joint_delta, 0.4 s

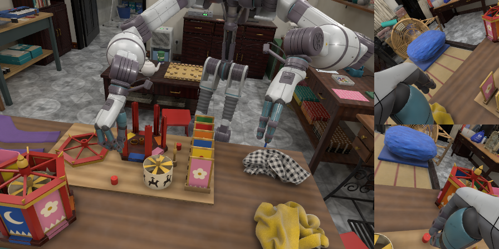R joints 76 15 -65 55 -137 60 -128, 940 -38 155, -5 19 -98, 99 -15 -8, 0, tips 21 51 153, 30 66 155, 6 65 154. L joints 67 59 -50 97 55 -69 32, 765 393 303, 0 0 -100, -100 0 0, 119, tips 22 14 152, 30 -130 154, 6 -130 154. Torso joints 550. Camera 1465 425 694, -77 -33 -54, -44 89 8

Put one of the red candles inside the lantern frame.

R506465498418503465483532t500480500i499519500m500518500
